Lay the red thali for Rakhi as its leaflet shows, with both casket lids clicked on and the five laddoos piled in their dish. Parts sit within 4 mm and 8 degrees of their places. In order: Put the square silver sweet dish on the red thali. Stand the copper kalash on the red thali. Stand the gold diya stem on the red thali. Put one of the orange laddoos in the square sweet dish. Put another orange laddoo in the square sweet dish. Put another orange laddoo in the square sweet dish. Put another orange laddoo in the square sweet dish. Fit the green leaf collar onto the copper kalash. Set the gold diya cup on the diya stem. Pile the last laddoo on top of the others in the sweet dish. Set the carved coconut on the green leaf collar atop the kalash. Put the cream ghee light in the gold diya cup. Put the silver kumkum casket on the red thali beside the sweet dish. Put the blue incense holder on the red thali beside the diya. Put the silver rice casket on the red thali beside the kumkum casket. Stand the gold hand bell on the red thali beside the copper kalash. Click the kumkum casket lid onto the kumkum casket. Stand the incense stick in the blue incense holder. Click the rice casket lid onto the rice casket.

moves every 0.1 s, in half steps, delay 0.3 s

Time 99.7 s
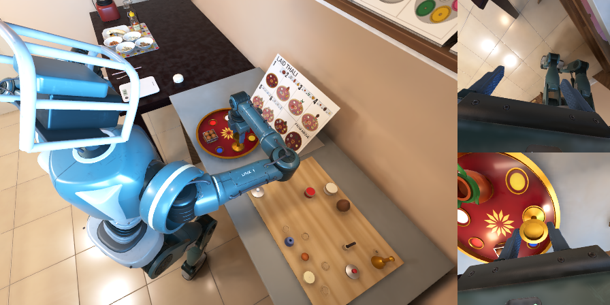C555 R509693403501600500545500411051e540638333 L377654416501600500585500448110e307626403

R500512500
R500512500
R500512500
R500512500
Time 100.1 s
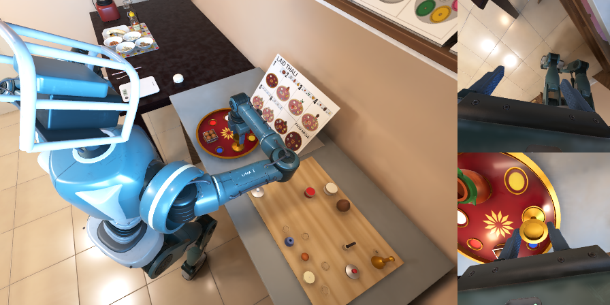C555 R509696402501600500545500411051e540639333 L377654416501600500585500448110e307626403

R498512500
R500512500
R500512500
R500500500
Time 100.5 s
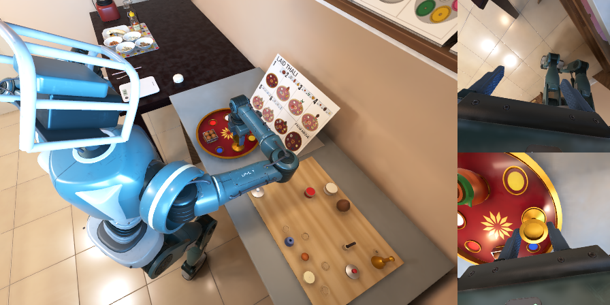C555 R509698402501600500545500411051e540640333 L377654416501600500585500448110e307626403

hold
hold
hold
hold
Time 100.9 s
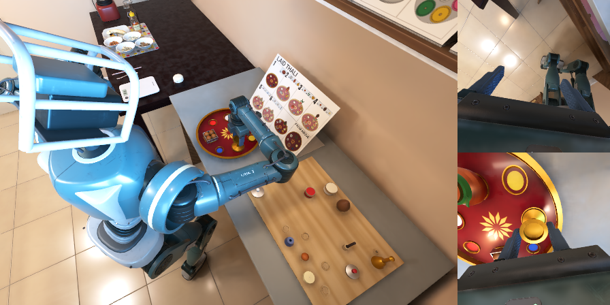C555 R509699403501600500545500411051e540641333 L377654416501600500585500448110e307626403

hold
R500500500500500500514
hold
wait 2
R502498500
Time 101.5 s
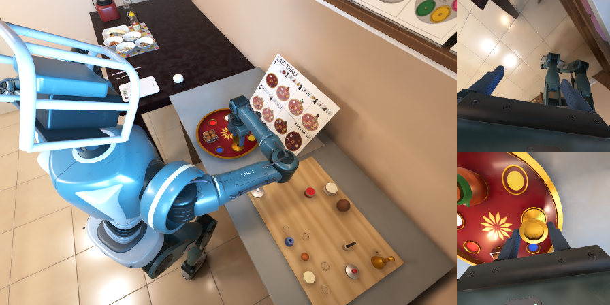C555 R509699402501600500545500411061e540641333 L377654416501600500585500448110e307626403

R502486498
R503468494
R512460472
R525462443
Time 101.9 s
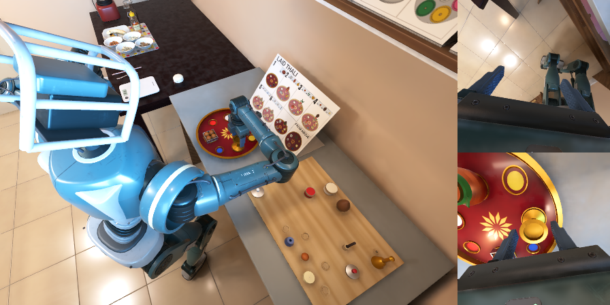C555 R510698402501600500545500411065e540640333 L377654416501600500585500448110e308626403

R536470418
R542476405500498502500
R545484402
R545488400498498500500
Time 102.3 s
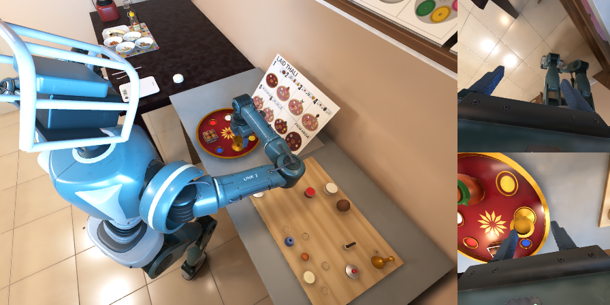C555 R515689390501600501545500411065e544637323 L377654416501600500585500448110e307626403

R545492400498498500500
R545494400498496500500
R548498398
R545500400
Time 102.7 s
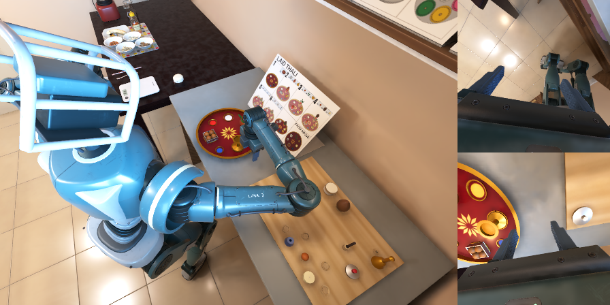C555 R524687372501600501546500411065e548635300 L377654416501600500585500448110e307626403

R545504400500498500500
R545506400
R545508400500498500500
R545510400498498502500
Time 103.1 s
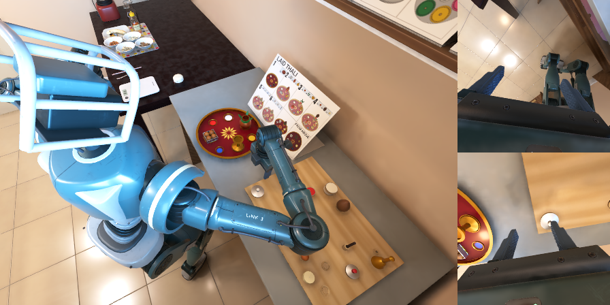C555 R533687351501600500548500412065e544631275 L377654416501600500585500448110e307626403

R545510402498496502500e446478413
R547508402e441480420
R547508402500498500500e440482430
R545508400e440480441
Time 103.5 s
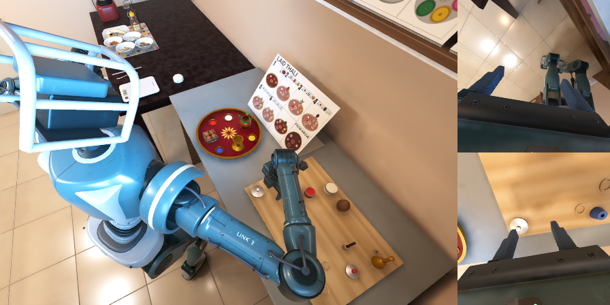C555 R543689330500600500550500413065e533625255 L377654416501600500585500448110e307626403

R545508400500498500500e440482445
R547508400e446482456
R547512402500498498500e451486464
R545516402e459492474
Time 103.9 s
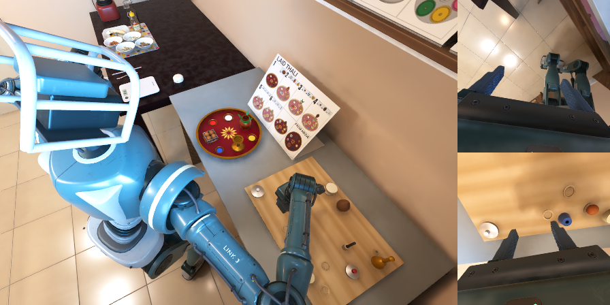C555 R553690309500600500551500414065e520621242 L377654417501600500585500448110e308626403

R542518409498498500500e470496481
R536520422e480498487
R527524443
R517524466
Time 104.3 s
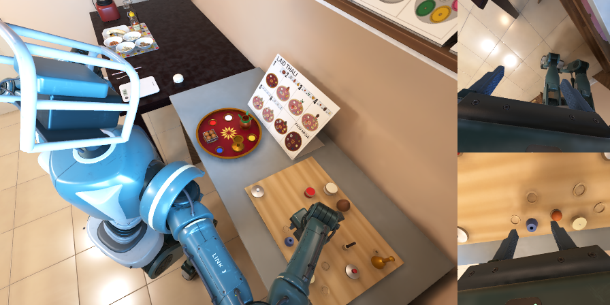C555 R562693288500600500552500415065e511619236 L377654416501600500585500448110e308626403

R508516485
hold
hold
hold
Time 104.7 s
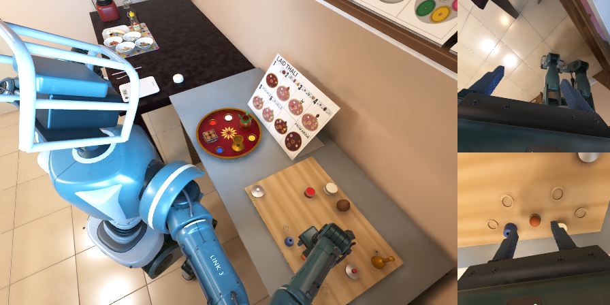C555 R566698280500600499553499415065e510620235 L377654416501600500585500448110e307626403

R500514500500500500483
R500530500
R500538500
R500536502
R500528502
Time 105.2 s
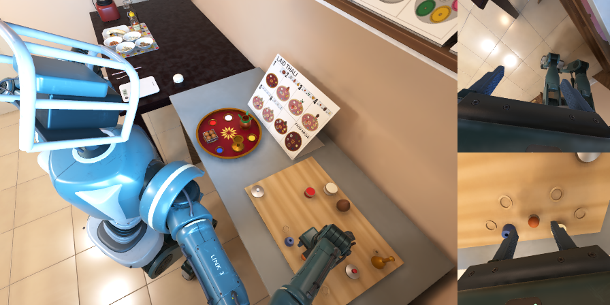C555 R566701280500600499553499415053e511620235 L377654416501600500585500448110e307626403

R500518500
R500510498
hold
R500500500
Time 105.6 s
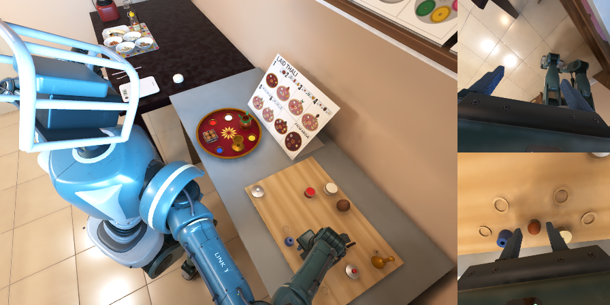C555 R566707280500600499553499415048e513620236 L377654416501600500585500448110e307626403

hold
R500500500500500500475
R500500500
hold
hold
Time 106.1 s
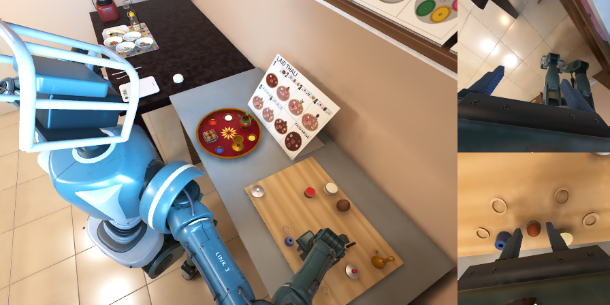C555 R566707280500600499553499415048e513620237 L377654416501600500585500448110e307626403

hold
hold
hold
hold
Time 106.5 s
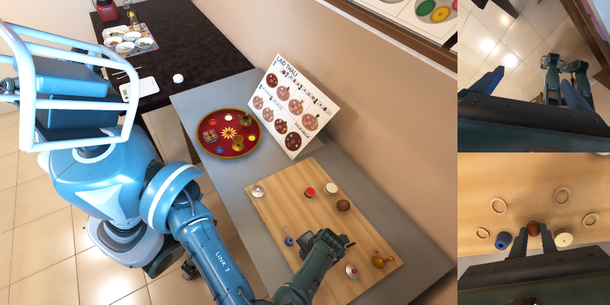C555 R566707280500600499553499415025e513620237 L377654416501600500585500448110e307626403

R497478504
R492454511
R476444537e487496492
R458450567e495500495
R447468587e515506508
R442486592500502500500
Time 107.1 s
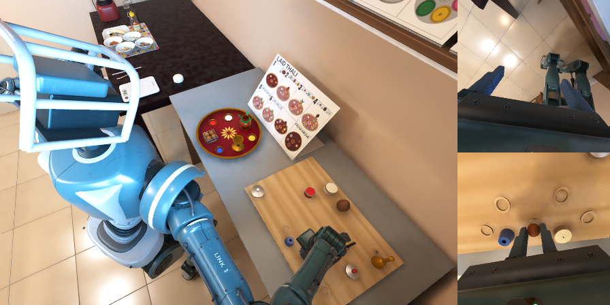C555 R565701281500600499553499415025e511619235 L377654416501600500585500448110e308626403

R441498596
R441502596
R441500598
R443500599500502500500
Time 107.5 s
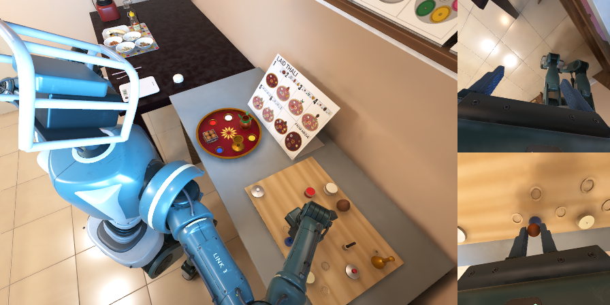C555 R554696300501600499552499414025e516620239 L377654416501600500585500448110e307626403

R443498599
R443498599500502500500
R443494599
R445490599502502500500
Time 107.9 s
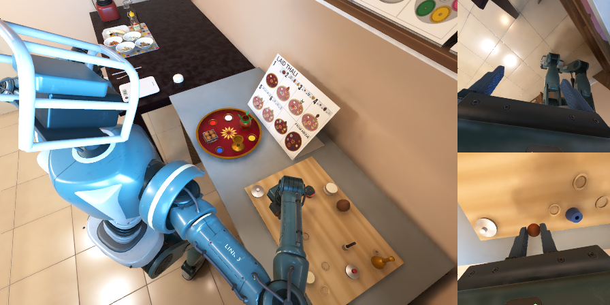C555 R541696320501600499551499414025e529624250 L377654416501600500585500448110e307626403

R445484599502504500500
R443484597
R441482596
R443482597500502500500e528516625
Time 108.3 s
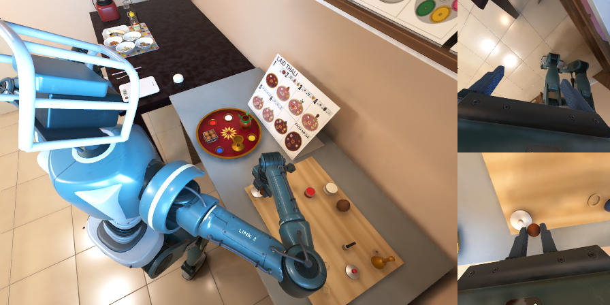C555 R530694341501600500550500413025e541630269 L377654416501600501585500448110e307626403

R441484596e520506624
R441488596500502500500
R439492596
R437496596502502500500
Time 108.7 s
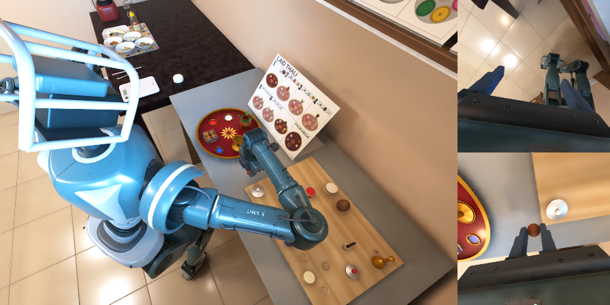C555 R517690361501600500548500412025e548633295 L377654416501600501585500448110e307626403

R436500594502502500500
R436504594502502500500
R434508593502502500500
R432510591e452504602
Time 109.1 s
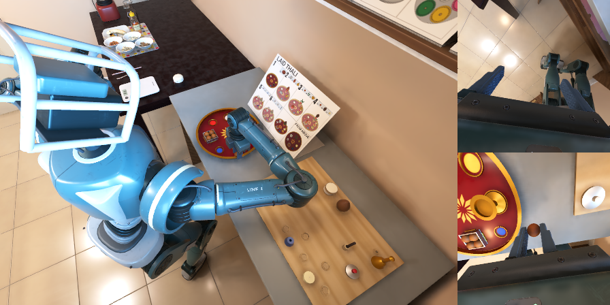C555 R504689381501600500547500412025e545636321 L377654416501600501585500448110e308626403

R430512591502502500500e445504597
R430516587e438504592
R434522577
R444524566
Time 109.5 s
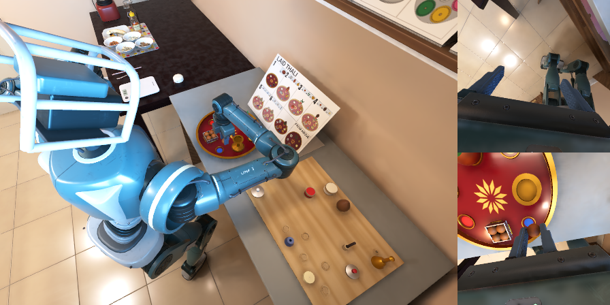C555 R490691400501600500546500411025e535637343 L377654416501600501585500448110e308626403

R461526545
R478524527
R490516511
hold
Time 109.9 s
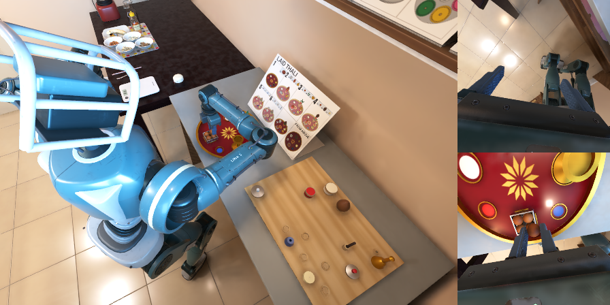C555 R477695415501600501545500411025e523639357 L377654416501600500585500448110e308626403

hold
hold
hold
R502512502
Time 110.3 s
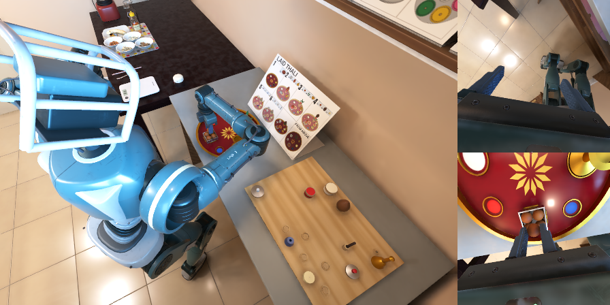C555 R475698417501600501545501411025e522640358 L377654416501600500585500448110e308626403

R500526502
R500528500
R500522500
R500512500
hold
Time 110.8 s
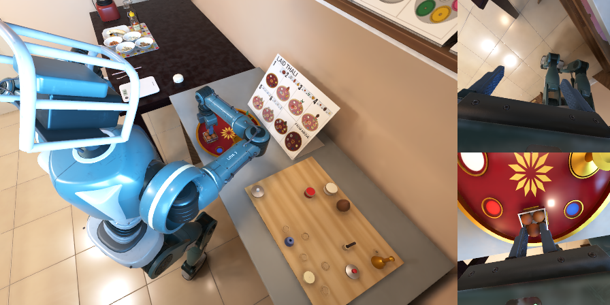C555 R475701418501600501545501411025e521642357 L377654416501600500585500448110e307626403

hold
R500500500500500500540
R500500500500500500540
R500500500500500500539
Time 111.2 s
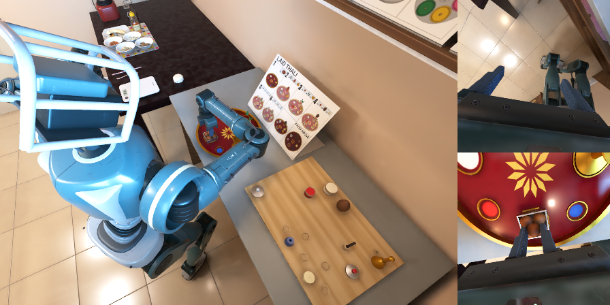C555 R475703418501600501545501411025e521643357 L377654416501600500585500448110e307626403

hold
hold
hold
hold
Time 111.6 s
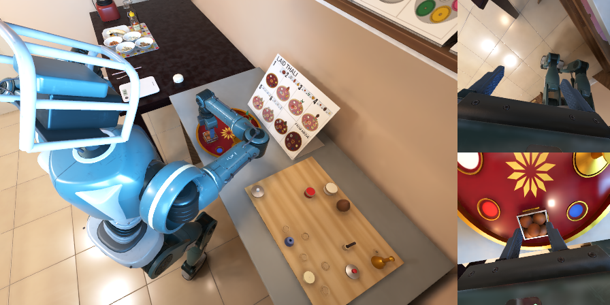C555 R475703418501600501545501411056e521643357 L377654416501600500585500448110e307626403

hold
R500496500
R500478500
R507460497
R529456480
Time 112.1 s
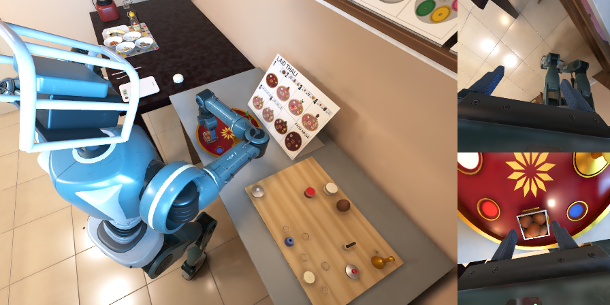C555 R475703418501600501545501411068e521643357 L377654416501600500585500448110e307626403

R554462462
R577470447500498500500e560478438
R588476438498496500500e564480423
R593482435498494500500e561482414
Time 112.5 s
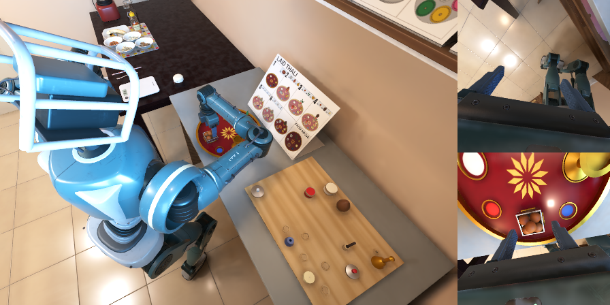C555 R481695414501600502545501411068e527640353 L377654416501600500585500448110e307626403

R595488435
R595492435498494500500
R595494433498494502500
R595494433500494500500
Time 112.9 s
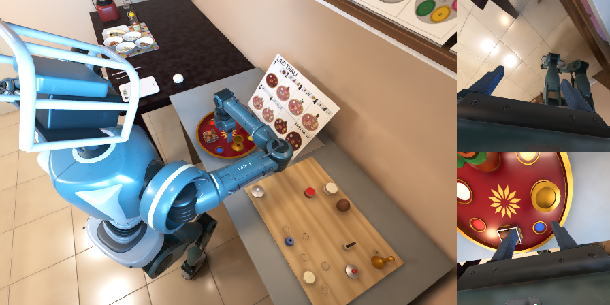C555 R500691401501600501548501412068e539636336 L377654416501600500585500448110e307626403

R595492433500494500500
R595490435498494500500
R595486435498494500500e513480413
R595482435500494500500
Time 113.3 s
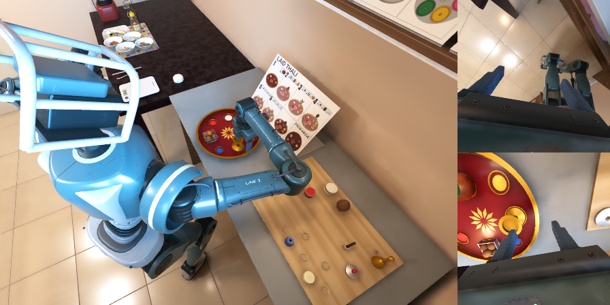C555 R520689387501600501552501415068e546635316 L377654416501600500585500448110e307626403

R595478435500494500500
R592476437500494500500
R592476437498494500500
R592478437498494500500
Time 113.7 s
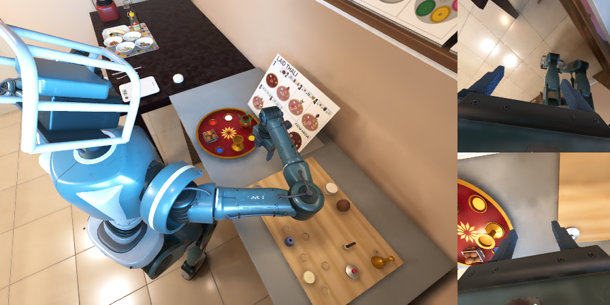C555 R539686374500600501556500417068e548632298 L377654416501600500585500448110e308627403

R595482435500494500500
R595488435500494498500e491488454
R595494435500494498500
R595500435500494500500
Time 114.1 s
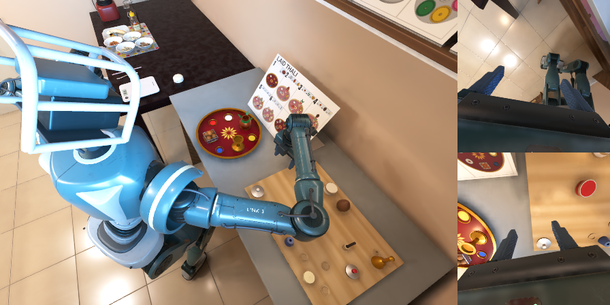C555 R559681360500600500560500420068e546630286 L377654416501600500585500448110e308627403

R595506435500494500500
R597506435500494498500
R595508435498494498500
R595514435
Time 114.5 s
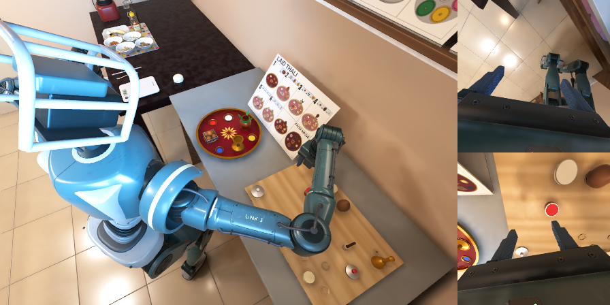C555 R579681347500600500563500422068e545629279 L377654416501600500585500448110e307626403

R594518439500496498500
R587520444500496498500
R574524450
R551526467
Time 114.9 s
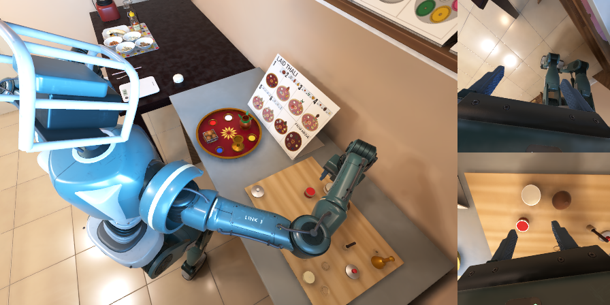C555 R598684333500600499566499425068e545630280 L377654416501600500585500448110e307626403

R531524482
R515514494
hold
hold
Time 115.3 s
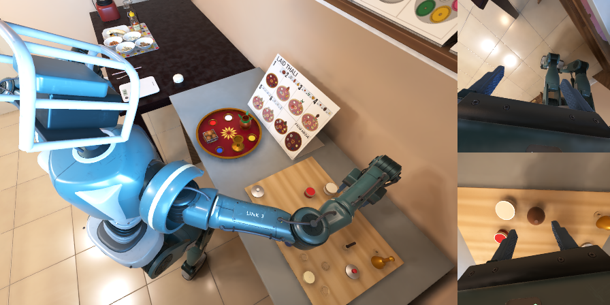C555 R610688325500600499566499425068e546631285 L377654416501600500585500448110e307626403

hold
R500516502
R500532502
R500546502e503508507
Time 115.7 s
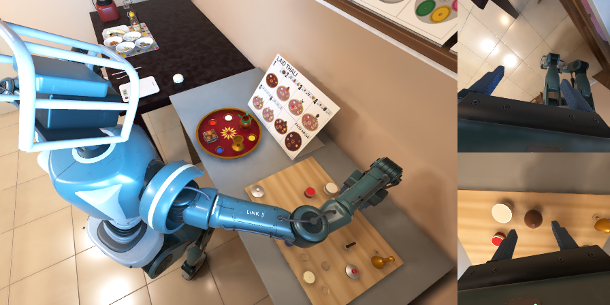C555 R611689325501600499566499425068e546632285 L377654416501600500585500448110e307626403

R500548500e499506504
R500542500
R500536500
R500528502
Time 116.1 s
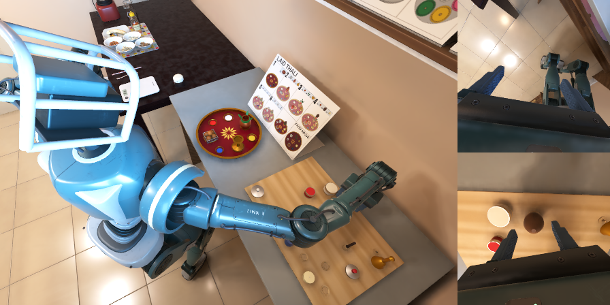C555 R611697325501600499567499425068e546633286 L377654416501600500585500448110e307626403

R500520502
R500510500
hold
hold
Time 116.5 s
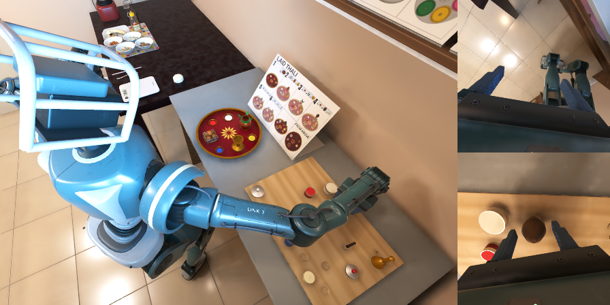C555 R610703325501600499567499425068e546635287 L377654416501600500585500448110e307626403

hold
R500500500500500500469
hold
hold
hold
